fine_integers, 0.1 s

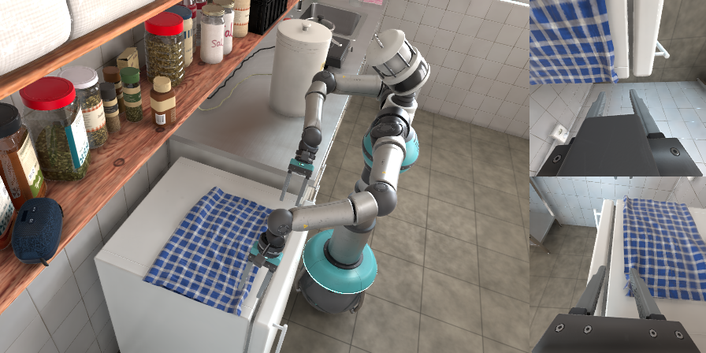R 260 334 953, 0 72 -70, 100 0 0, 44. L 254 705 952, 13 34 -93, -99 1 -13, 44. Camera 116 1299 1926, 18 -72 -67, -93 -35 12
25953,33409,95323,-17480,-17556,-7428,4436,25437,70498,95217,-19882,19665,2167,4365

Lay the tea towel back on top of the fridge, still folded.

25145,33371,94723,-17559,-17545,-7555,4436,24450,70778,94183,-19218,18968,414,4365
